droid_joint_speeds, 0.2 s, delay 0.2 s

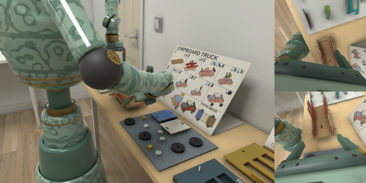R joints 22 44 -54 91 118 -67 110, 324 -129 82, -15 77 -62, 98 19 0, 110. L joints 93 31 -129 130 84 -72 13, 274 141 171, -1 0 -100, 93 -37 0, 100. Torso joints 464. Base. Camera 79 -873 450, 28 88 -39, 95 -31 0

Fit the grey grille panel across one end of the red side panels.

[0.02, -0.02, -0.02, 0.01, -0.03, 0.01, 0.03, 0.00, -0.42, 1.04, 0.04, 0.11, -0.57, 0.10, -1.87, 0.00, -0.009, 0.000, 0.000, 0.00]
